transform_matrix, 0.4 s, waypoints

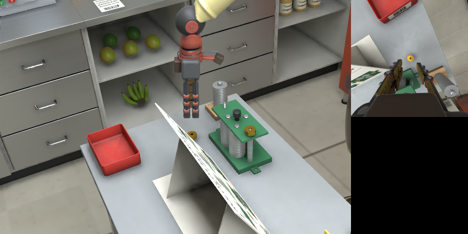R 681 -250 125, 7 0 -100, -48 -87 -4, 44. Base. Camera 1193 795 968, -32 -73 -60, -88 46 -9
matrix: 0.872 -0.484 0.071 0.681 -0.486 -0.874 0.004 -0.250 0.060 -0.038 -0.997 0.125; gripper: 0.044
base: 0.000 0.000 0.000

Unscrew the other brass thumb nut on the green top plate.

matrix: 0.329 -0.943 0.043 0.662 -0.944 -0.330 0.001 -0.199 0.014 -0.041 -0.999 0.183
